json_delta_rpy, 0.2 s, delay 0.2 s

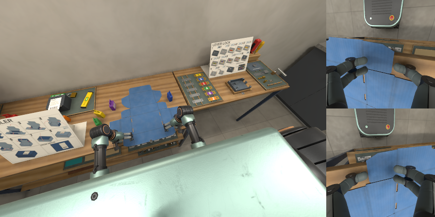R 374 -148 12, 0 28 -96, 1 96 28, 53, tips 0 -35 132, 12 34 134, -12 34 134. L 375 176 12, 0 -28 -96, 0 96 -28, 53, tips 0 36 132, 12 -34 134, -12 -34 134. Base. Camera 116 -18 771, 50 -13 -86, -26 -97 0

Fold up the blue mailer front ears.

{"right": {"position": {"x": 0.0, "y": 1.5, "z": 0.4}, "grip": 0.43}, "left": {"position": {"x": -0.4, "y": -1.1, "z": 0.3}, "grip": 0.44}}
